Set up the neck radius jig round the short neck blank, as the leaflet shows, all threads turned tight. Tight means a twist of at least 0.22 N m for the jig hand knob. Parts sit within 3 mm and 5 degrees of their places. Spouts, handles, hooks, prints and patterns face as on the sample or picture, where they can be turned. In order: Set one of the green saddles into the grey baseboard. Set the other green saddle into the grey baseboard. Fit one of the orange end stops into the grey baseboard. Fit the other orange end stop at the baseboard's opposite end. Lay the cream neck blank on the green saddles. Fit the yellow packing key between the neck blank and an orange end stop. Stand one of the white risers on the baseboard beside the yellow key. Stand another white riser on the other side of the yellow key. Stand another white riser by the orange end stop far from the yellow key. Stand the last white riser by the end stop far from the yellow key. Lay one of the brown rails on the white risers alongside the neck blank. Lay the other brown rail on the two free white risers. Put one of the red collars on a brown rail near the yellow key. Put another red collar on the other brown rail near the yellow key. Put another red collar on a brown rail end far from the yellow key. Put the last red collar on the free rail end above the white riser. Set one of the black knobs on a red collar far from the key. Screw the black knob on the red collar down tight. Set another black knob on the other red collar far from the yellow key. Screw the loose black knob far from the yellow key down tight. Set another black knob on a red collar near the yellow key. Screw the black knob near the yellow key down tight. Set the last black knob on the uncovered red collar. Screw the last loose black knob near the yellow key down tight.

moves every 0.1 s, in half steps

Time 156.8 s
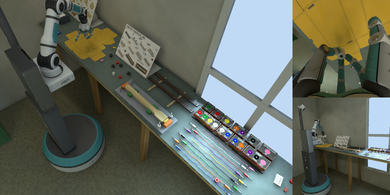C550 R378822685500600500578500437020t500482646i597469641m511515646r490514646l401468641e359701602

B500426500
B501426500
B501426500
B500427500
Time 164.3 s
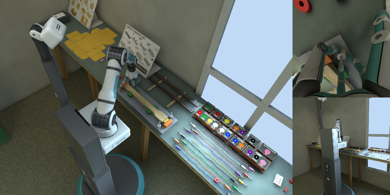C550 R483847572500600500578500437032t500476646i609465633m514519646r486519647l392464633e466713500

R502494498i505498496m501501500l496499496
R502478498
R499458496i504499497l497499497
R499434496
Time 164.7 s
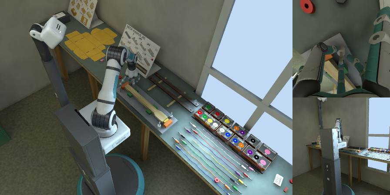C550 R483841572500600500578500437033t500475646i611464631m514520646r485520647l388463630e466710498

R496418499i502500498
R481416509500506500500i501500499
R462426523500512500500
R442450539500518500500
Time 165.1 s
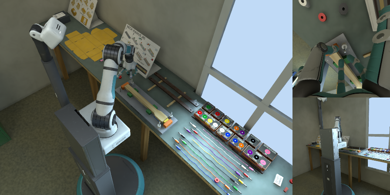C550 R479825575500600501575500434033t500475646i613464629m515520646r485520647l387463629e462703493

R426474550500524500500
R419490555500526500500
R419496555500526500500
R421500555500524502500
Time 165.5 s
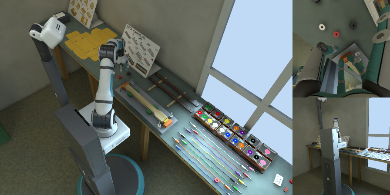C550 R459822589500600500559500419033t500475646i613464629m515520646r485520647l387463629e455709499

R420508553500520502500
R425526548500514500500
R435546542
R453566531
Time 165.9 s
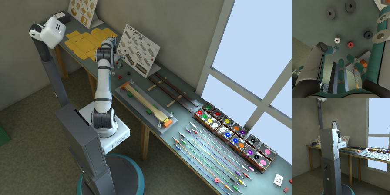C550 R444830600500600499552499414033t500475646i613464629m515520646r485520647l387463629e448721507

R473574517
R489560506
R496540501
R498518498
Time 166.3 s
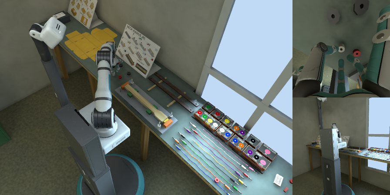C550 R441842602500600499552499414033t500475646i613464629m515520646r485520647l387463629e446730512

hold
R499498496
R501498496
hold
hold
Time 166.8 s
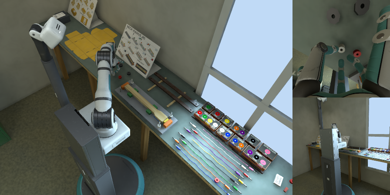C550 R441843602500600500552500415033t500475646i613464629m515520646r485520647l387463629e446731513

hold
R502514498
R502532498
R502536498
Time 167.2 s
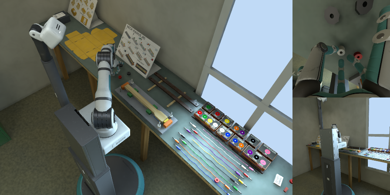C550 R441846602500600500552499415033t500475646i613464629m515520646r485520647l387463629e446733514

R502528498
R499516496
R499502496
hold
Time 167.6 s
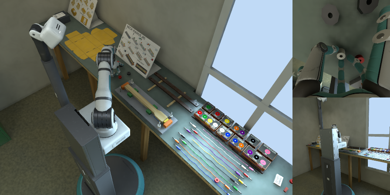C550 R442851602500600500552500415033t500475646i613464629m515520646r485520647l387463629e446735514

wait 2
Rt500503501m499498501r503497500
Rt500504501m498497501r503495500
Rt500504500m497496500
Rt500501499m499499499r501499499
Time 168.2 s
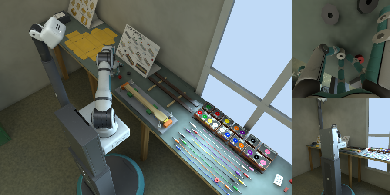C550 R442851602500600500552500415027t500479647i613464629m513518647r488517647l387463629e446735514

Rt500505498i498500502m497496498r503496498l502501502
Rt500502500i500499500m499499500r501499500l500501500
Rt500501500i499500500m499499500r501499500
Rt500501499i498501502m499499499r501498499l503501503
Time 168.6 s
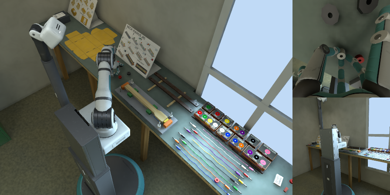C550 R442851602500600500552500415022t500481646i612463630m512516646r489515647l388464630e446735514

Ri497502503l505501504
Rt500503499i494502505m499498499r502497499l506501505
R500486498l506502505
R500468498i495501504l506502504
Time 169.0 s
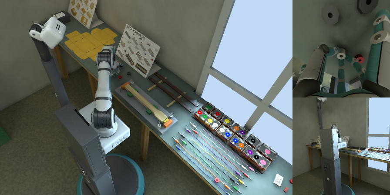C550 R442850602500600500552500415021t500481646i607465634m511515645r490515646l393465634e446735514

R501440494i495501503
R502416489i496501503m499499500l503501502
R508404476500498500500
R516408454
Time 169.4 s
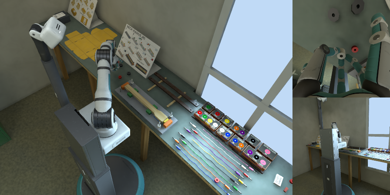C550 R442834600500600500553500415021t500481646i602466638m511515646r490515647l398467637e446723509

R526426432500496500500
R533450413500496500500t500503499i499501501m498498499r502496498l502500501
R537472400500496500500i498501501l503501502
R538488396500496500500t500504498i497501502
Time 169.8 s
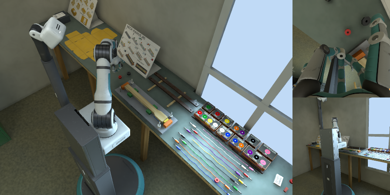C550 R449822582500600501555501416020t500481646i601467638m511515646r490514647l399467638e450704495

R538498396498496500500i497501502l503501502
R536500398498496500500
R535500404
R531502413
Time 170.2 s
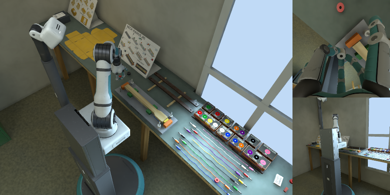C550 R457822560500600501557501418020t500482646i599468640m510515646r490514647l401468640e453693482

R523508435
R512514463
R505516485
R503516495
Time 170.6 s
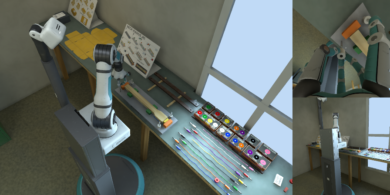C550 R460825551500600500557500418020t500482646i598468640m510515646r490514647l402468640e454691478

R502512498
R500506498500498500500
hold
hold
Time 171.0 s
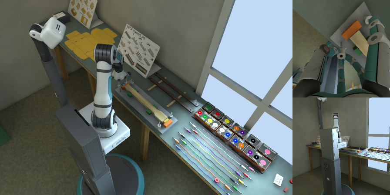C550 R460827551500600500558500418020t500482646i598468640m510515646r490514647l402468640e454692479

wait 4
R499502496
R499508496
R501510496
R502508498
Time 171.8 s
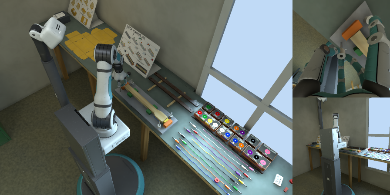C550 R460829551500600500558500418020t500482646i598468640m510515646r490514647l402468640e454692480

R500508498
R499508496
R499504496
hold
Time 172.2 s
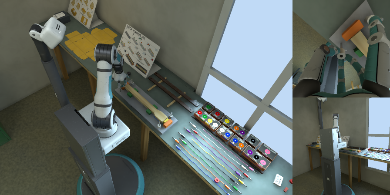C550 R460831551500600500558500418020t500482646i598468640m510515646r490514647l402468640e454693481

hold
R500518498t500502499m499498499r501496498
R500540498i501500499l499500499
R500554498t500501500i503499498r501497499l497499498
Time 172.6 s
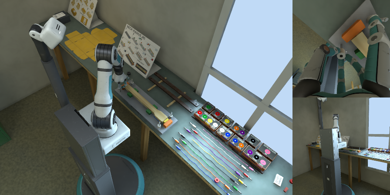C550 R460835551500600500558500418020t500481646i598468640m510514646r489514646l402468640e455695484

R502558498i504499497m499499499r501498499l496499498
R501546496i505498497l495498497
R499530496i504499497
R499514496i503499498m500500501l497499498
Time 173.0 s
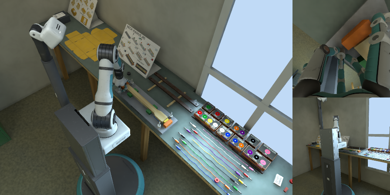C550 R460846551500600500558500418020t500480647i604466637m510514645r489514646l397466637e455701491

Ri502499498l497499498
Rr500499500
Ri502499498m500499499
Rt500501499i501500499m500499499
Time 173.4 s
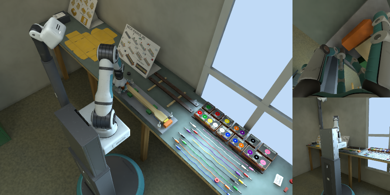C550 R460846551500600500558500418021t500481647i605466635m511515646r489514647l394465635e455701491

Rt500501500i500500501m500500499r500499500
Rt500499500m500500501r500500499
Rm500501500
Rt500498500m501501501r500501500
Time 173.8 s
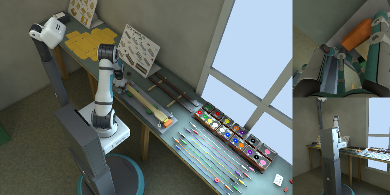C550 R460846551500600500558500418022t500480647i606465635m511515646r489514646l394465635e455701491

Rm501502500r499501500
R500498498t500497500i500500499m502503500r498503500
Rt500496500i502499498m503504500r497505500l498499498
Ri505499496m503504500l496499496
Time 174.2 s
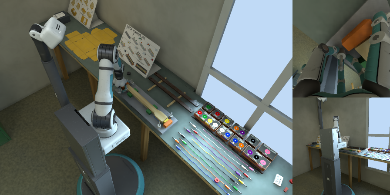C550 R460847551500600500558500418027t500477647i605466636m513517646r488517646l394465635e455701491

Ri506498495l495499495
R500494498i505499496l495499496
R500478498i503499497
R500458498i503499497l498499498
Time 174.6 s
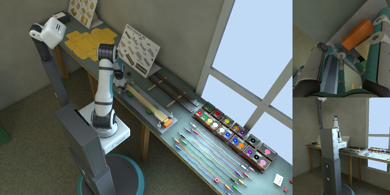C550 R460845551500600500558500418033t500475647i611464631m515520647r486520646l388464630e455700490

R501434496
R506416497500498500500
R526414497500486500500
R552428497500470500500l498499498
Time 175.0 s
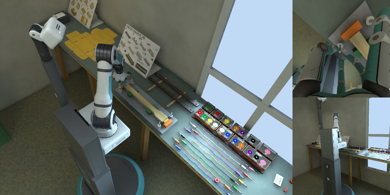C550 R463828551500600500561500421033t500475647i611464631m515520647r486520646l391465633e455692480

R577454496500456500500
R593476497500446500500l498499498
R601490496500436498500l496499496
R603496495500430498500
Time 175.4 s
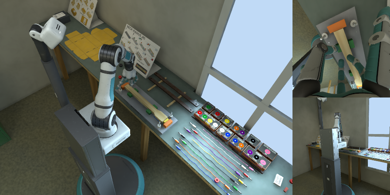C550 R479822550499600501584501446033t500475647i611464631m515520647r486520646l391464633e462691476

R603498495500426498500
R603500495500422498500
R601498496500418500500
R601498494500418500500
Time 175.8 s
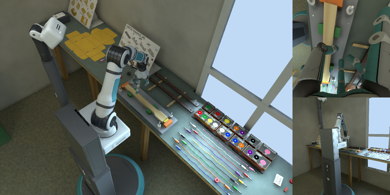C550 R505822550499600500600501509033t500475647i611464631m515520647r486520646l391465633e472694478

R602498494500418498500
R603498495502418498500
R601498496502422498500
R601498496500426498500
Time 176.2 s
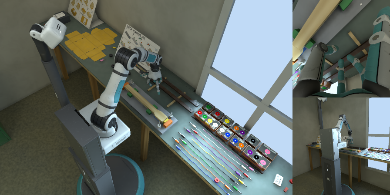C550 R525822549499600500580500560033t500475647i611464631m515520647r486520646l391465633e482699480

R601498496500432500500
R601498496500438500500
R597498495500448498500
R588498494502458498500
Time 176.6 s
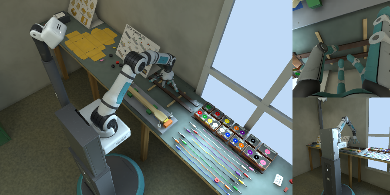C550 R551822548499600500538501593033t500475647i611464631m515520647r486520646l391465633e493707482

R568498496502474498500
R546498496500490498500
R522498498
hold
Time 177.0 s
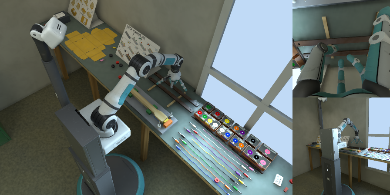C550 R562822548500600500526500597033t500475647i611464631m515520647r486520646l391465633e499712482

R498498498502500500500
hold
R499498496500500500500
hold
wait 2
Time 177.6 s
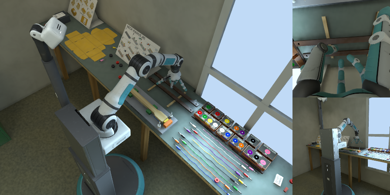C550 R562822548500600500526500597033t500475647i611464631m515520647r486520646l391465633e499712482

hold
R498516500500516500500t500497500m502503500r498503500
R498534502500536500500r497503500
R496542503500550500500
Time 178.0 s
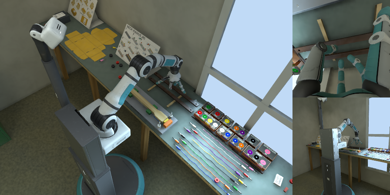C550 R561827549500600500543500590039t500472647i611464631m516522647r484522646l391465633e500714483

R496546503502558500500
R496554501502552500500
R498564500500540500500
R500564500500524500500
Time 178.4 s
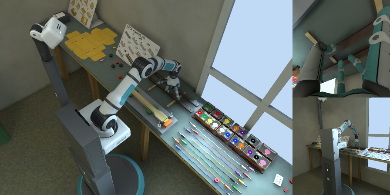C550 R561840549500600500572500569040t500472647i611464631m517523647r483523646l391465633e502720487

R500560498
R499546496
R499532496
R500514498
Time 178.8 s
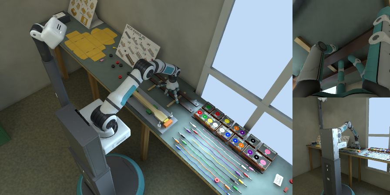C550 R561850549500600500573500568040t500472647i611464631m517523647r483523646l391465633e504726489

hold
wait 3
Rt500504500m498497500r502498500
Rt500506500m497496500r503497500
Rm497496500r503497500
